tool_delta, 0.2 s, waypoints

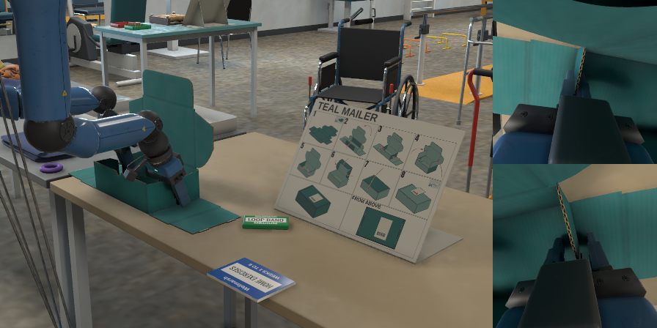R -173 618 1600, 29 92 26, 67 -1 -74, 42. L -328 603 1791, 25 94 23, 68 0 -74, 6. Base. Camera 639, 0 31 95, 100 0 0

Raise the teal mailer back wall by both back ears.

R500500502501501500460 L499500503500501501494 B500500500
